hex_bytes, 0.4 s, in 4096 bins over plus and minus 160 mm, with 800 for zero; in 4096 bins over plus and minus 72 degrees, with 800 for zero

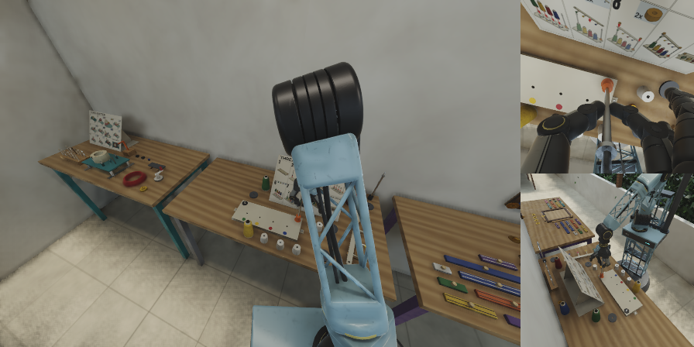R 212 687 591, 0 100 0, 99 0 -16, 3, tips 0 -15 175, 30 95 176, 0 12 177, -30 95 176. Base. Camera 827, 0 64 77, 100 0 0

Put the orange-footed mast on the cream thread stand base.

7FC7FA80E8057FBCC0FFF800800800800800800800800800800800800800800800
